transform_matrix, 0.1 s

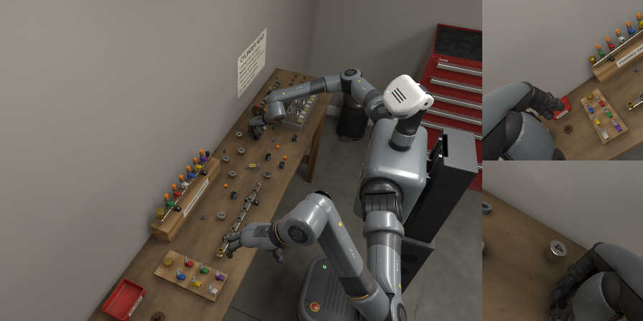R 634 -319 17, -1 0 -100, 95 -32 -1, 8, tips 17 32 123, 24 57 125, 6 56 124, -13 40 62. L 351 494 382, 0 0 -100, -100 0 0, 96, tips 17 13 122, 29 -106 123, 6 -107 125, -18 -107 121. Base. Camera 211 963 1194, 26 -66 -71, -93 -36 0
right matrix: 0.319 0.948 -0.006 0.634 0.948 -0.319 0.001 -0.319 -0.001 -0.006 -1.000 0.017; gripper: 0.008; thumb: 0.017 0.032 0.123; index: 0.024 0.057 0.125; middle: 0.006 0.056 0.124; ring: -0.013 0.040 0.062
left matrix: 0.000 -1.000 0.000 0.351 -1.000 0.000 -0.001 0.494 0.001 0.000 -1.000 0.382; gripper: 0.096; thumb: 0.017 0.013 0.122; index: 0.029 -0.106 0.123; middle: 0.006 -0.107 0.125; ring: -0.018 -0.107 0.121
base: 0.000 0.000 0.000

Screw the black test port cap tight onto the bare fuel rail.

right matrix: 0.302 0.953 -0.006 0.633 0.953 -0.302 0.001 -0.314 -0.001 -0.006 -1.000 0.049; gripper: 0.000; thumb: 0.019 0.048 0.118; index: 0.023 0.047 0.122; middle: 0.006 0.048 0.120; ring: -0.013 0.040 0.059
